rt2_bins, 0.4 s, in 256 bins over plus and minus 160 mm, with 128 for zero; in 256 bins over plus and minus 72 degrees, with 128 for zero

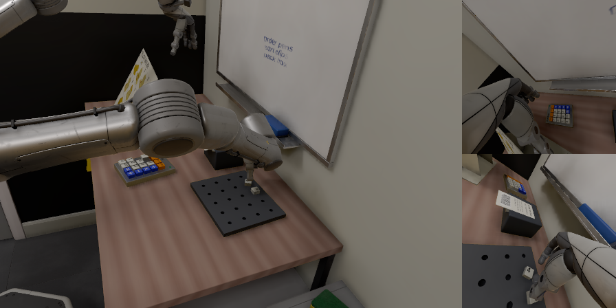R 809 -229 814, 3 -4 -100, 77 64 0, 12, tips 16 30 122, 18 71 124, 7 47 80, -10 44 71. L 799 161 1114, 0 0 -100, -87 -49 0, 104, tips 9 10 133, 25 -112 135, 6 -113 135, -11 -113 131. Base. Camera 214 -817 1379, 56 65 -51, 79 -61 8

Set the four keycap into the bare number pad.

0 126 132 106 128 128 130 243 129 132 128 129 125 128 128 128 128 128 128 128 128 128 128 128 128 128 0 128 128 128 128 128 128 128 128 128 128 128 128 128 128 128
